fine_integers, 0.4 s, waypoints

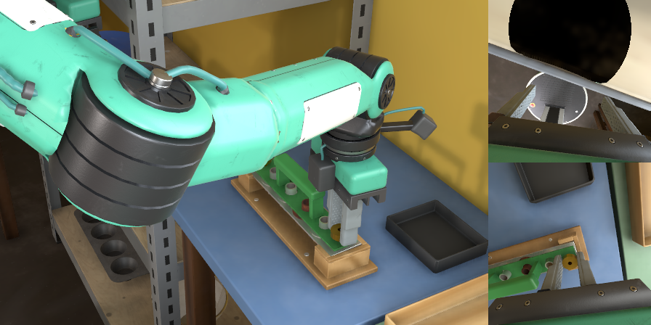R 547 -503 65, 2 0 -100, -30 -95 -1, 24. L 421 -51 157, 0 0 -100, 0 -100 0, 110. Base. Camera -31 -1025 666, 52 65 -55, 78 -62 0
54718,-50262,6507,-30980,4786,-343,2382,42149,-5078,15665,-31395,-2,40,11000,0,0,0

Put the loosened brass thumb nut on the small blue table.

54345,-50460,6675,-31291,3029,-66,1390,42095,-5100,15694,-31405,-1,15,11000,-13,-6,-5
